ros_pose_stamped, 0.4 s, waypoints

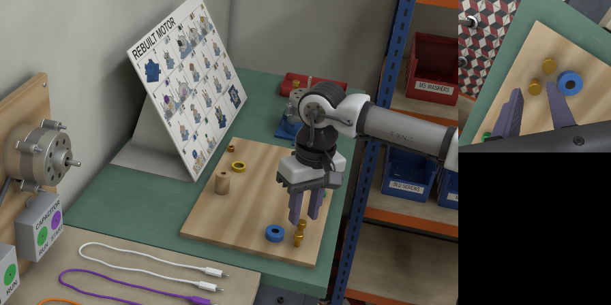R 611 269 58, 0 0 -100, 79 61 0, 30. Camera 635 1193 737, 11 -84 -53, -98 -18 8
pose: {position: {x: 0.6108, y: 0.2695, z: 0.0582}, orientation: {x: -0.441, y: -0.897, z: 0.001, w: 0.001}}
gripper: {position: 0.0304}

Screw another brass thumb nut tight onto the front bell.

pose: {position: {x: 0.6108, y: 0.2695, z: 0.0442}, orientation: {x: -0.441, y: -0.897, z: 0.002, w: 0.001}}
